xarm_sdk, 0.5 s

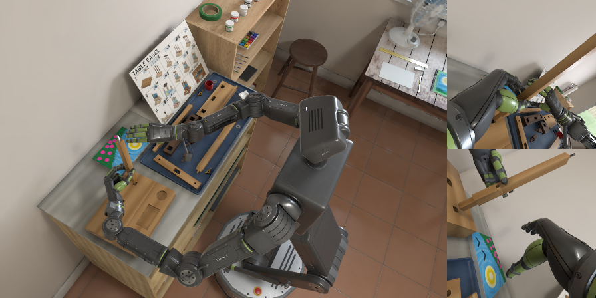R 644 100 138, 77 19 -61, 35 68 64, 96, tips 15 -12 123, 21 106 124, 4 106 125, -13 107 122, -28 104 102. L 587 243 173, -6 -100 -5, -100 6 -5, 14, tips 16 -32 126, 22 -62 124, 3 -60 123, -9 -40 66, -22 -39 60. Base. Camera 82 641 1276, 19 -51 -84, -86 -49 10
right.set_servo_cartesian([644.3, 99.6, 137.8, 133.8, 27.3, 127.4])
right.set_gripper_position(850)
right.move_thumb(15.0, -12.1, 123.1)
right.move_index(21.1, 105.7, 124.2)
right.move_middle(4.0, 106.4, 125.3)
right.move_ring(-12.5, 106.7, 121.6)
right.move_little(-28.1, 104.4, 102.2)
left.set_servo_cartesian([587.2, 243.1, 173.3, -139.8, -86.0, -133.5])
left.set_gripper_position(125)
left.move_thumb(15.9, -31.8, 125.9)
left.move_index(21.7, -61.5, 124.1)
left.move_middle(3.3, -60.3, 123.4)
left.move_ring(-9.5, -40.4, 66.1)
left.move_little(-21.6, -38.6, 59.8)
base.move(0.0, 0.0, 0.0)

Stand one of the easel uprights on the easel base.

right.set_servo_cartesian([644.3, 99.7, 137.7, 133.8, 27.3, 127.4])
right.move_thumb(14.9, -12.0, 123.1)
right.move_index(21.1, 105.6, 124.2)
right.move_middle(3.9, 106.3, 125.3)
right.move_ring(-12.6, 106.7, 121.6)
right.move_little(-28.2, 104.3, 102.2)
left.set_servo_cartesian([586.8, 239.9, 156.8, -150.9, -84.6, -123.4])
left.set_gripper_position(0)
left.move_thumb(16.8, -58.5, 116.7)
left.move_index(21.0, -49.6, 119.3)
left.move_middle(4.3, -49.3, 118.1)
left.move_ring(-9.5, -40.3, 66.1)
left.move_little(-21.8, -38.9, 60.2)
